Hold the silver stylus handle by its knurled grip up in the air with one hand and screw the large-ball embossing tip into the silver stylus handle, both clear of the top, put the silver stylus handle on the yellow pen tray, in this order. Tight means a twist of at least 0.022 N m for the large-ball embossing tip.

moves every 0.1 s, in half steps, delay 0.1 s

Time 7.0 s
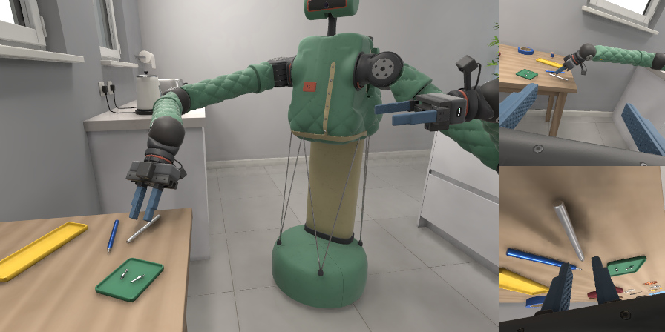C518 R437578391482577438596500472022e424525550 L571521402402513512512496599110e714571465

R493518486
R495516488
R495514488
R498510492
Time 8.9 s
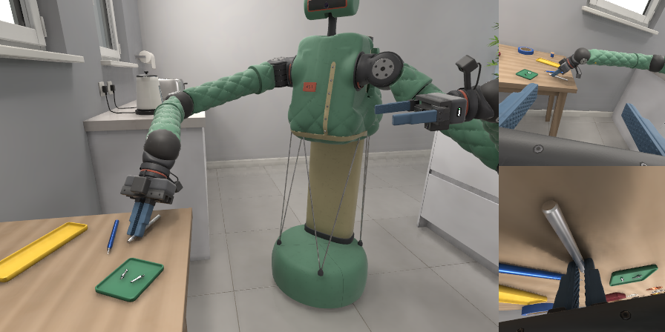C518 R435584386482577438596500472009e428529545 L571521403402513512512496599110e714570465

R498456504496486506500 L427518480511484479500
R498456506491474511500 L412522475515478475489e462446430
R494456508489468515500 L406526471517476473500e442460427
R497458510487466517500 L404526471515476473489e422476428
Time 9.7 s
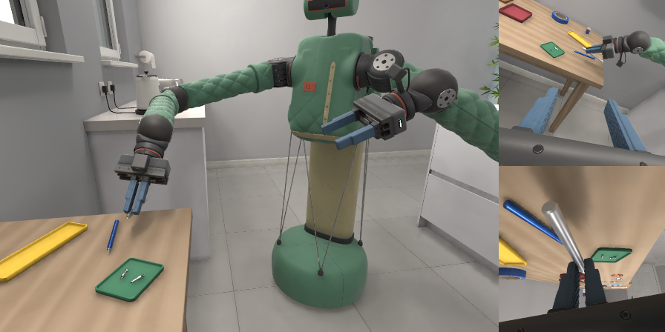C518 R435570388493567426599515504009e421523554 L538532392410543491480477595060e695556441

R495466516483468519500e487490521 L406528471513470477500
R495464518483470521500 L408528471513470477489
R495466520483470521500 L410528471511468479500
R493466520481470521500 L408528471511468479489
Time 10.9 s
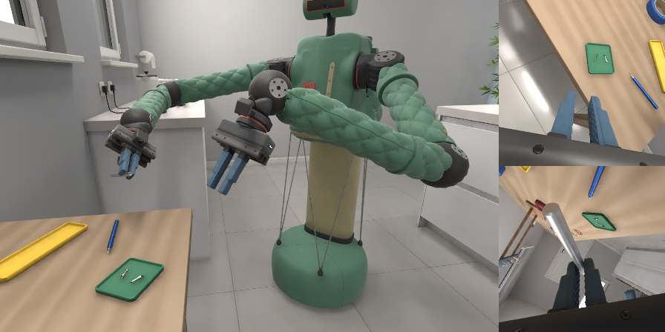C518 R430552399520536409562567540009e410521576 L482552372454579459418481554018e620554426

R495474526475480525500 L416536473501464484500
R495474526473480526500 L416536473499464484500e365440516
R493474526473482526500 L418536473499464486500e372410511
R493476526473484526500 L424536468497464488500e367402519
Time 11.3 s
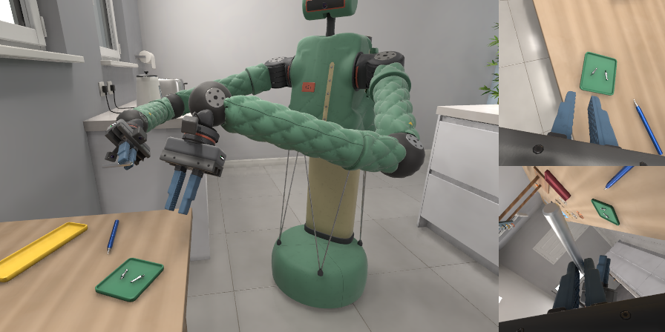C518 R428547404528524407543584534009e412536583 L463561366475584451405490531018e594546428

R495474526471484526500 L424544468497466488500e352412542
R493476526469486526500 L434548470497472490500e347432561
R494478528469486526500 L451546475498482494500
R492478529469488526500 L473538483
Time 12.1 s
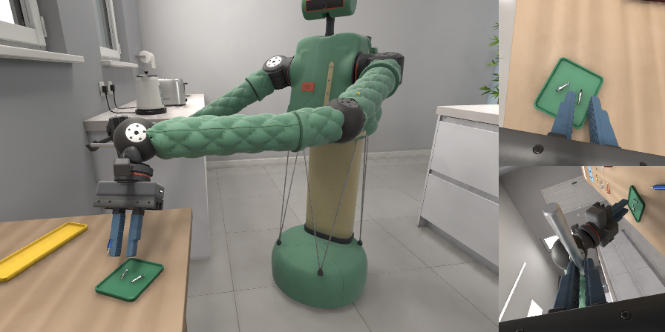C518 R424539416542499409505600501009e424566587 L443576356497584446400500505018e562527438

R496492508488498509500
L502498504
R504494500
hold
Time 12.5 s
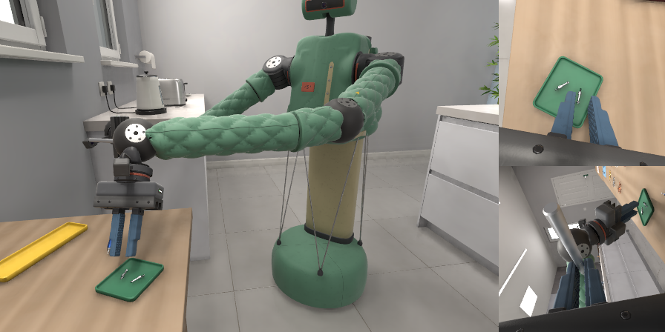C518 R422538418544493411498600491009e427571587 L443576357498584445400500505018e561528439

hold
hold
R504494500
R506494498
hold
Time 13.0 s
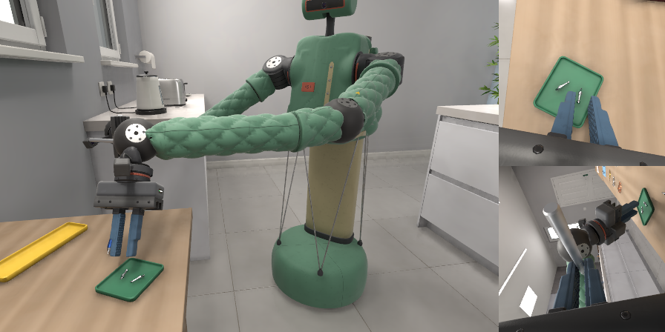C518 R423538418544493411498600491009e427571587 L443576357498584445400500505018e561528439

hold
hold
L504502494500500502496
L505510486502500502493
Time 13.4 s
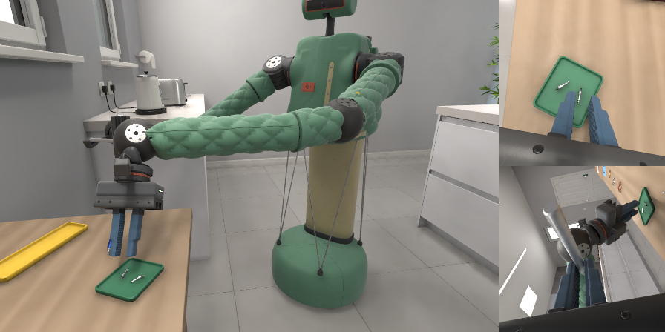C518 R423538418544493411498600491009e427571587 L443576356498584445400500505018e561528439

L505516484
L505516486
L505516490
L506514492
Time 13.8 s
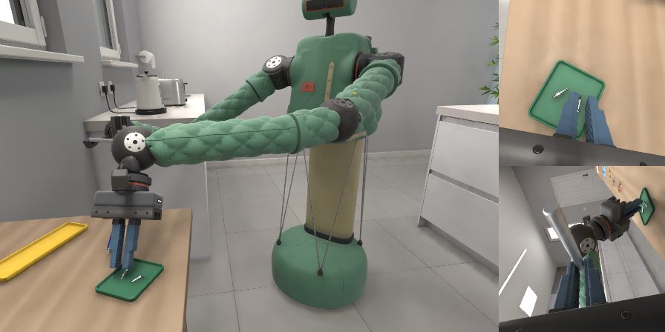C518 R423538418544493411498600491009e427571587 L443580353497584446400500505011e559528440

L504508496
L506504500
L504500502
hold
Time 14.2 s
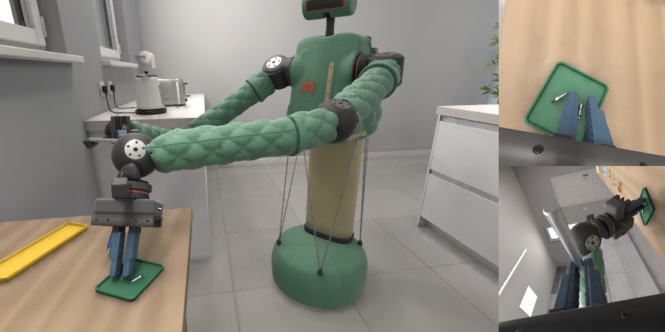C518 R423538418544493411498600491009e427571587 L443583352497584446400500505011e558528441

hold
hold
L504496504500502500489
hold
hold
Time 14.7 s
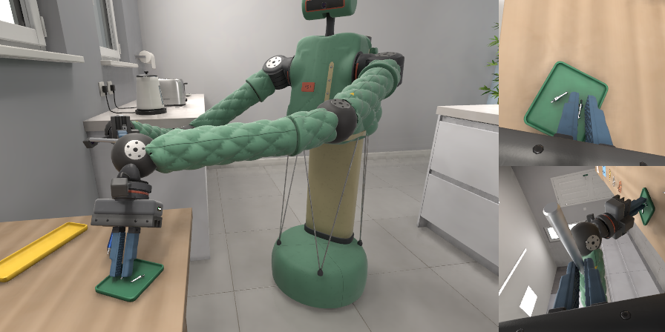C518 R423538418544493411498600491009e427571587 L443583352497584446400500506005e558528441

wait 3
L504482506
L505468510500502500500
L503458522502514500500
L504458534504526500500
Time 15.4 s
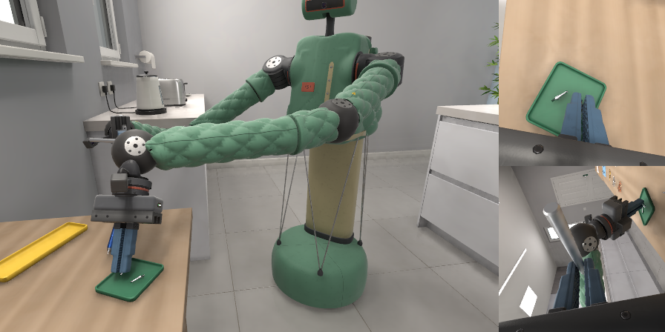C518 R423538418544493411498600491009e427571587 L443580352497584446400500506005e559528440

L504466544504534500500
R504496500 L503478550504538500500
L503486554504540500500
L501492554502540502500
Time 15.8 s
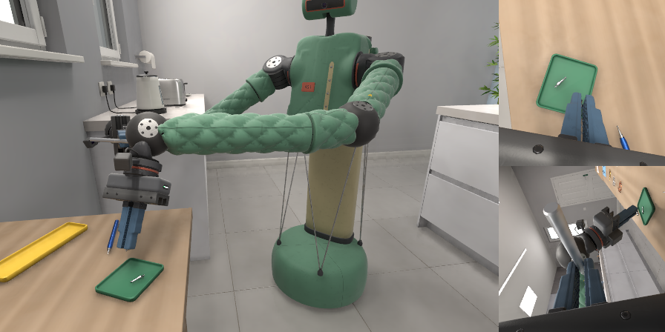C518 R423537418544493411498600491009e427571587 L443574361486585450404500528005e571530433

R502496502 L501498554500540502500
L503504554500540502500
L503510552500540502500
L501516548498538502500
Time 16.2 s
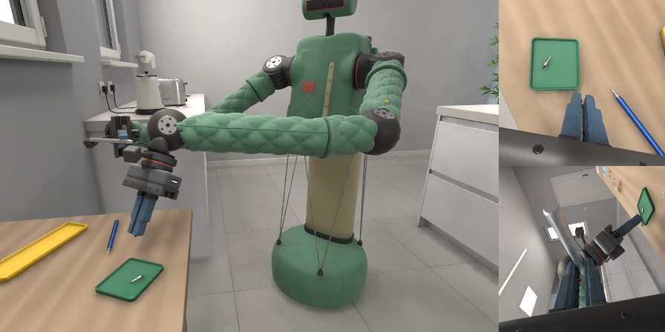C518 R423538418544493411498600491009e427571587 L443574372471585456416500554005e582534429

L502526542498532502500
L502532536498524502500
L503530522498514502500
L503524514
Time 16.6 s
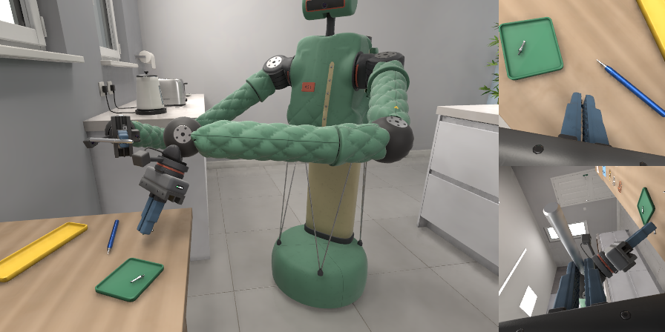C518 R423538418544493411498600491009e427571587 L443579381461584462430500572005e589539428

L502514506
L502508504
hold
L504498500500500500510
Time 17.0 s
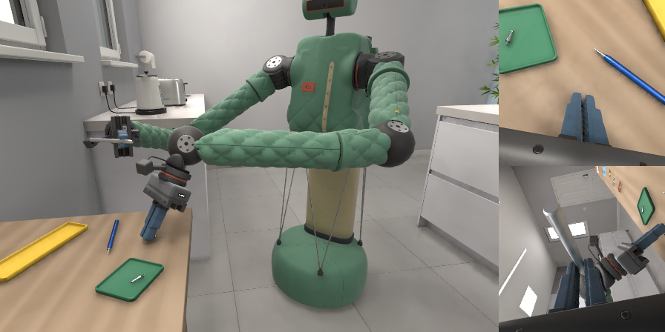C518 R423538418544493411498600491009e427571587 L443584383460584463432500574005e590541428

L504496500500500500508
hold
hold
hold
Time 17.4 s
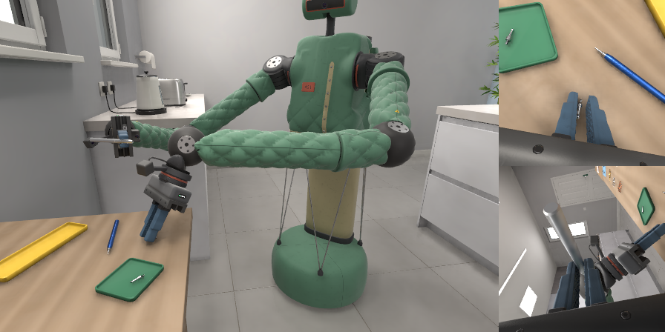C518 R423538418544493411498600491009e427571587 L443584382460584463432500574013e590541428

hold
hold
hold
L504494502
hold
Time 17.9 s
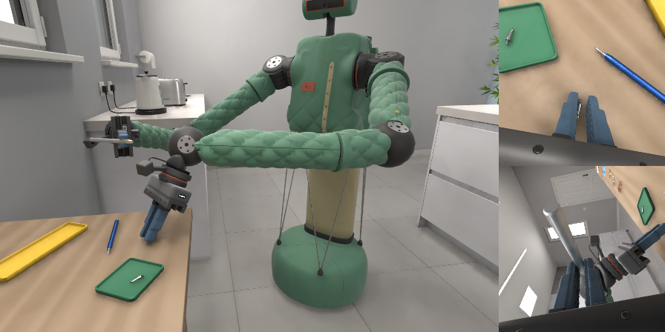C518 R423538418544493411498600491009e427571587 L443584382460584463432500574013e590541428

L504494502
hold
hold
L504494502506500494500
L506492504513502485500
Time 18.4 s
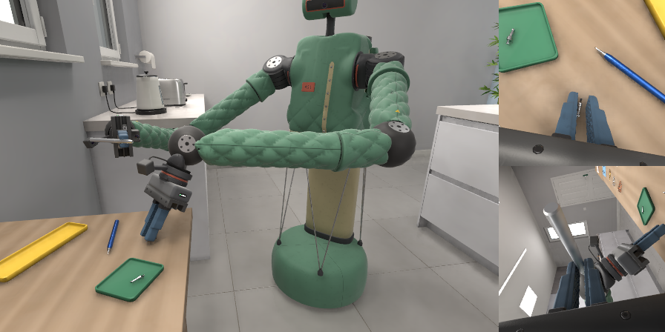C518 R423538418544493411498600491009e427571587 L444584383460584463432500574013e590541428

L506490506519502479500
L508492506523502475500
L508490506527502472500
L510488505526502470500
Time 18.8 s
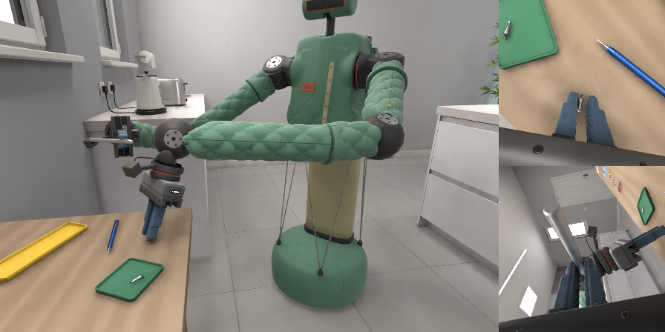C518 R423538418544493411498600491009e427571587 L445583383474594477433500575013e583537429

L510490507526502470500
L510490505524502471500
L508494504521502477500
L508496504515502483500
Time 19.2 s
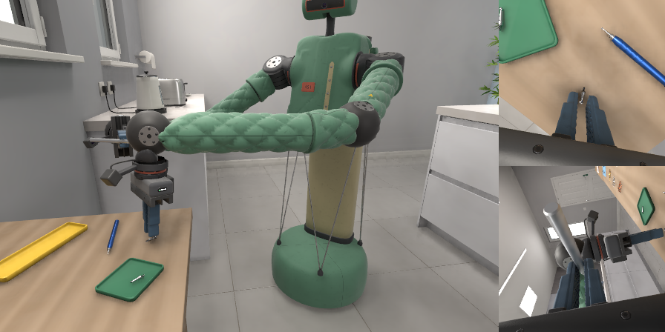C518 R423538418544493411498600491009e427571587 L446581384494600495435500576013e570529434

L508500504
L504498504502500498500
R504496500500500500500
L504496502500500500500
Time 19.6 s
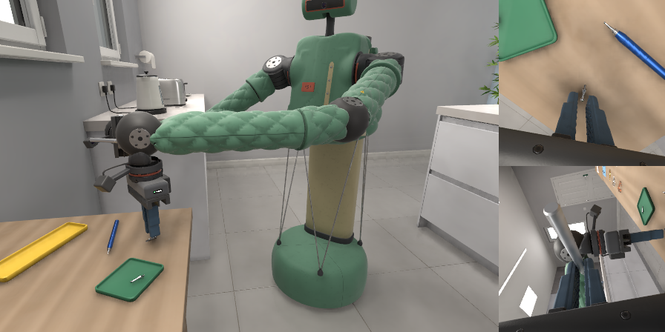C518 R423538418544493411498600491009e427571587 L447582385499600500435500576013e564527437

L502496502500500500503
L502502500500496500500
L500510502500490498496
L502514502
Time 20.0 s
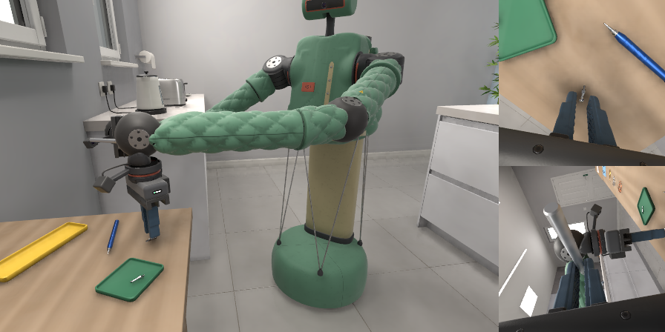C518 R423538418544493411498600491009e427571587 L446583385500600500434500575016e563527437

R502494502 L502512502
R502494502
hold
hold
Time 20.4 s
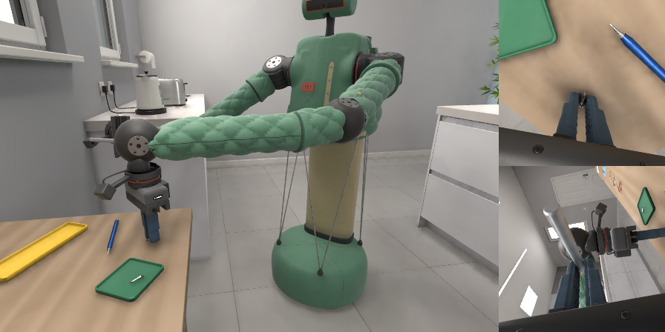C518 R423537418544493411498600491009e427571587 L446585384501600500432500573011e562527438

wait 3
L504498504
hold
hold
L504498502500500502489
hold
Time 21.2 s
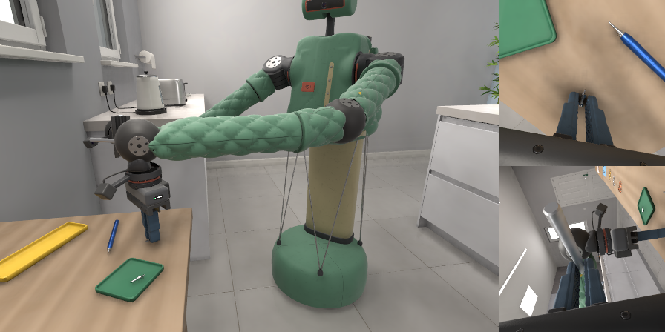C518 R423537418544493411498600491009e427571587 L446585385501600500432500573011e562528438

hold
hold
hold
hold
R514496497 L506480502
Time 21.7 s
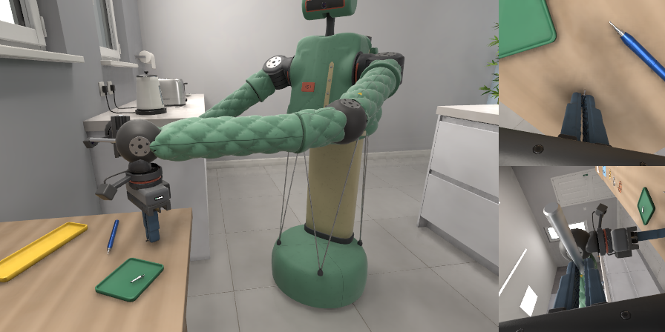C518 R423538418544493411498600491009e427571587 L446586385500600500432500573005e563528438

R524496495 L508464504502502500500
R534496494 L512446507508510498500
R538496494 L517440511516522497500
R540496492 L523436515520530497500
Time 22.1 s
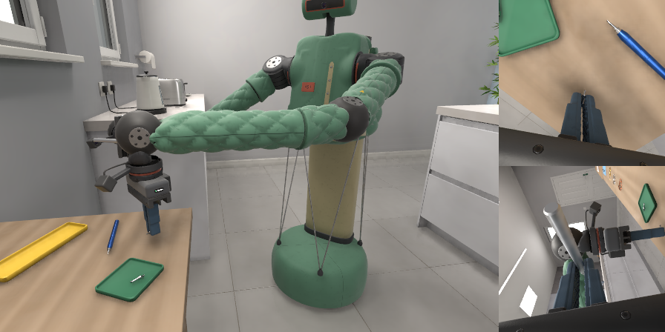C518 R427538417544493411498600491009e427571586 L447580385501600502434499575005e564526437

R538496492 L527440517522532499500
R532496492 L531444518522532499500
R530496494 L533442520524532501500
R530494494 L535444524524532501500e482486509
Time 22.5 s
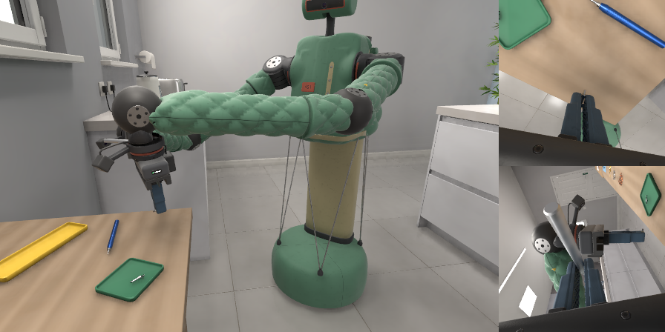C518 R434538415544493411498600492009e428572586 L452568388504599516452488587005e565521435

R528496496 L537446524524532503500
R526496497 L538448526524532505500e490480501
R524496497 L538446526524530505500e498464496
R524496495 L536448530526530507500e500456494
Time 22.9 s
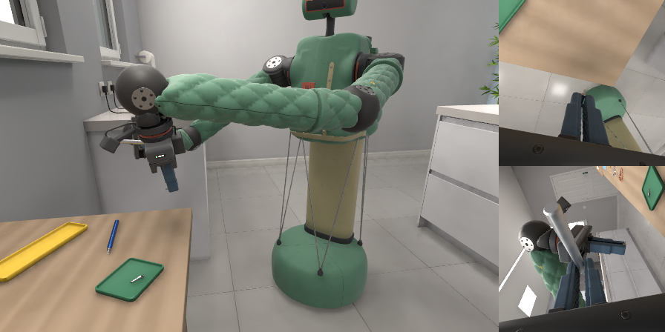C518 R439538414544493411498600491009e428572585 L459557393508595531474472592005e569519432

R522496497 L536448530527530509500e500458494
R520496497 L530448534525530509500e500458498
R518496497 L522448537525528509500e488458503
R514496497e505500484 L504452544527528511500e469458512
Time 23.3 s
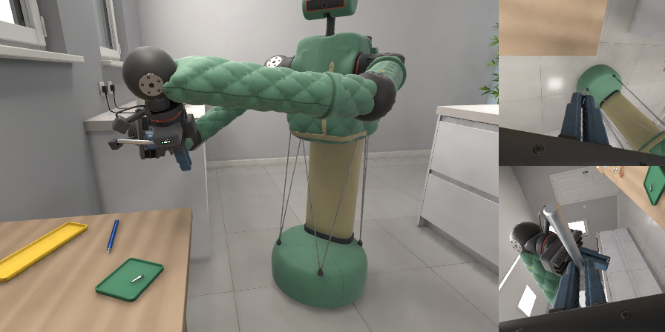C518 R443538413544493411498600491009e428572584 L466547399512588545496455589005e575510428

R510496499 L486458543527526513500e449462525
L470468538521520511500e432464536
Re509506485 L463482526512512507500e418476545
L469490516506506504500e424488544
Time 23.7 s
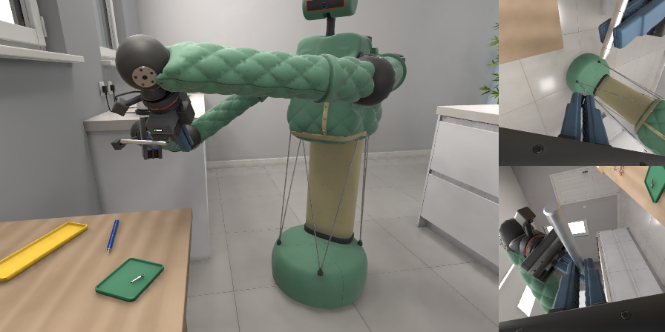C518 R445538412544493411498600491009e428571584 L463539407515580558515440579005e571501429

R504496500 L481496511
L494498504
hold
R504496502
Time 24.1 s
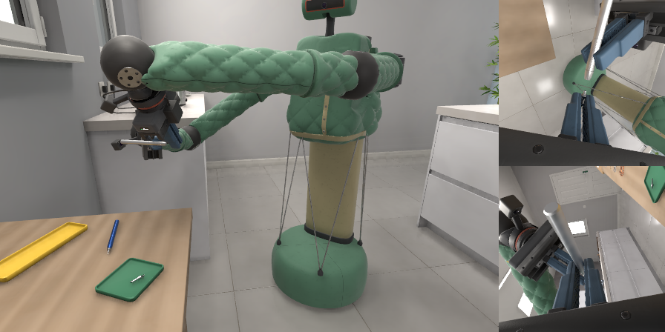C518 R445538412544493411498600491009e428571584 L458538409515579560518438576005e565499433

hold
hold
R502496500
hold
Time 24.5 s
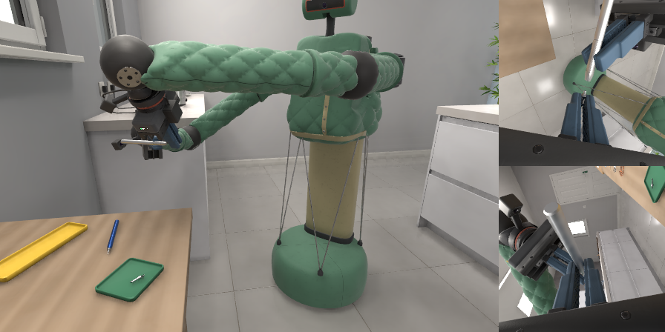C518 R445538412544493411498600491009e428571584 L457538409515579560519438577005e564499433

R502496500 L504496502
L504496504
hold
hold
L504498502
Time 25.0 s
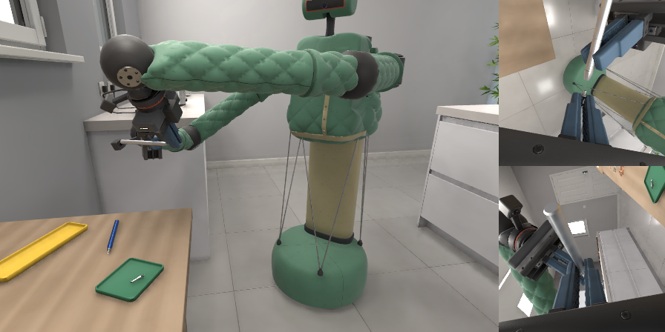C518 R445538412544493411498600491009e428571584 L458538410515579560518438577005e565499433

R502494500500502504500 L502500502498504500500
R502494502502502508500 L502502502496510500500
R502494502503502512500 L500500504496514500500e448490533
R502494502503502514500 L498500504496514500500
R504490502503502514500e499490488 L498500504496512500500e446484537
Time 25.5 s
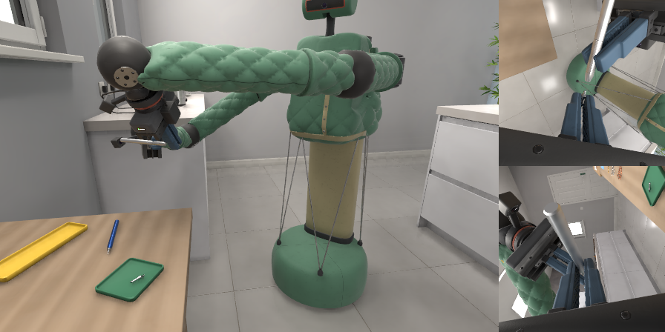C518 R445538412544496410493600493009e426568585 L457539409518580558523440576005e562498434

R504494502505502514500e487482491 L500502504496510502500
R504494500505502510500 L500496500496506502500
hold
hold
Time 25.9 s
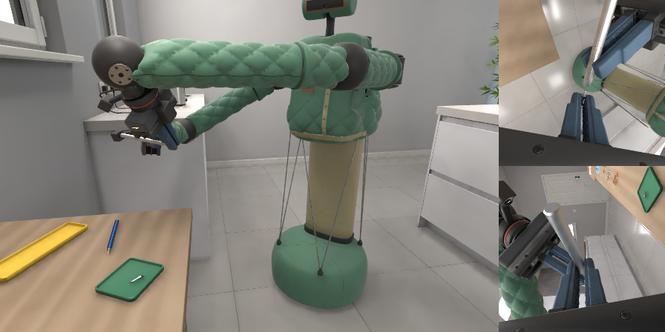C518 R445537412542502409485599495009e422562586 L456539410522581554529442576005e559494436

hold
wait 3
R504496502 L504500504
hold
hold
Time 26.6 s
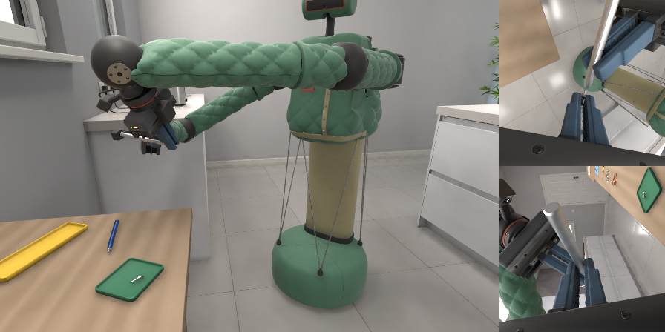C518 R445537412542503409484599496009e422562586 L456539410522581554529442576005e559494436

hold
L502496506e459504526
L500494506502500500500e456500533
L500492506
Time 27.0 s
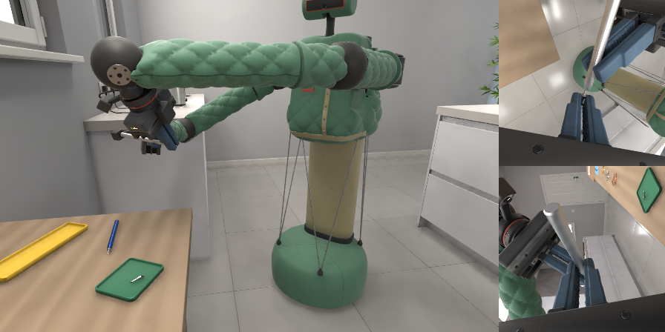C518 R445537412542503409484599496009e422562586 L455539410522581554529442576005e559494436

L502496504500500500500
L502498504
R504496500 L502496504
L502496504
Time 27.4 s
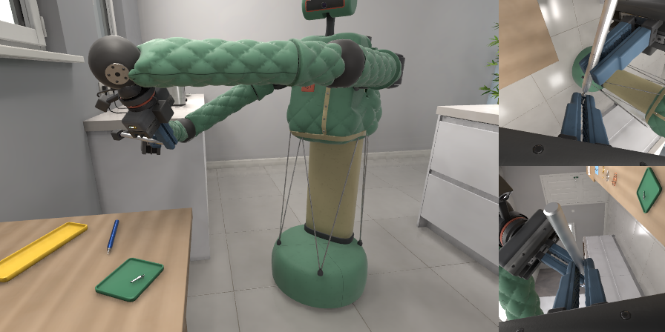C518 R445537413542503409484599496009e422562586 L454539411522581554529442576005e558493437

L502496504
hold
hold
hold
L502496502486498505500
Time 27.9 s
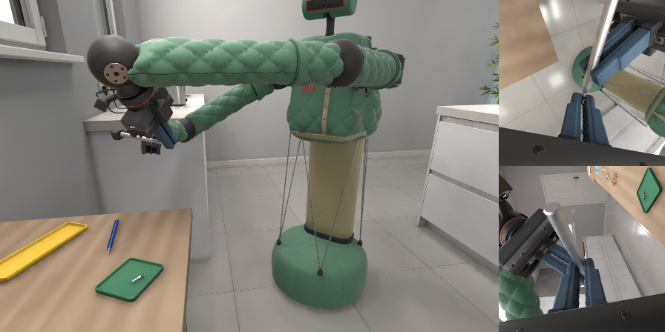C518 R445537413542503409484599495009e422562586 L454539411522581554529442576005e557493438

L500496502470496508500
L502496502465494510500e525470487
R508496500 L502496502465494510500
L502496502465494512500
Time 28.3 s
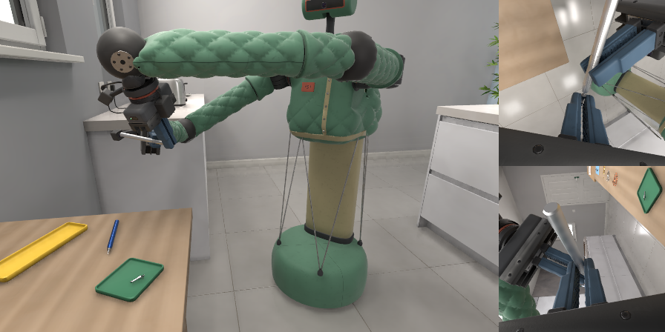C518 R445537413542502409485599495009e422562586 L454539410518590540529456585005e564487433

R506496500 L500496502467496512500
L500496500467496510500
L500496500467494510500
L502496500465494510500
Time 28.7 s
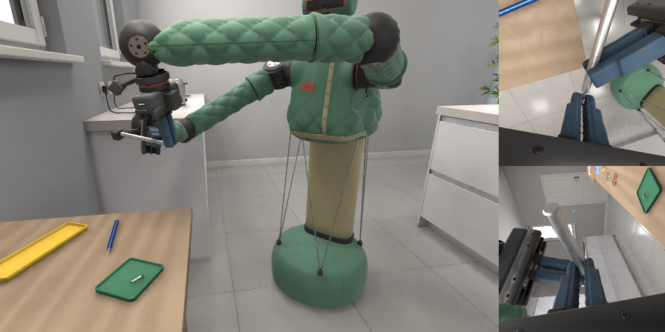C518 R444537413542502409484599495009e422562586 L454539411510598516528481594005e573479430

L502496500465494512500
L502494502465494510500
L502496500465494510500
L500496500465496510500
